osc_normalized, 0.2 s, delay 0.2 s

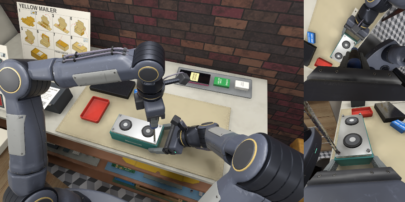R 411 -36 826, -4 81 -58, 100 4 0, 90. L 378 -43 1021, 0 0 -100, -84 -54 0, 29. Base. Camera 69 -184 1542, 56 25 -79, 37 -93 -4

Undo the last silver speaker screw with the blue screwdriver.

[0.000, 0.000, 0.000, 0.000, 0.000, 0.000, -0.45, -0.003, 0.000, 0.000, 0.002, 0.000, 0.186, 0.99, 0.000, 0.000, 0.000]
